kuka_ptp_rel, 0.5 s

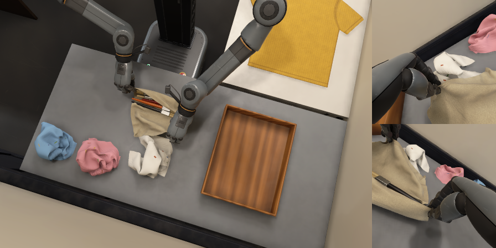R joints 40 32 -91 94 -9 -60 111, 495 18 68, 14 14 -98, 99 0 14, 0, tips 15 40 124, 24 49 125, 6 48 125, -13 47 121. L joints 40 58 -82 81 -13 -22 114, 637 237 100, 21 -17 -96, -98 -2 -21, 0, tips 16 -39 124, 24 -51 125, 6 -47 125, -13 -48 121. Torso joints 820. Base. Camera 787 349 1165, -19 -6 -98, -30 95 0

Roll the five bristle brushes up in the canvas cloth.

R: PTP_REL {A1 0.01, A2 -0.02, A3 0.04, A4 0.01, A5 0.03, A6 -0.02, A7 -0.05}
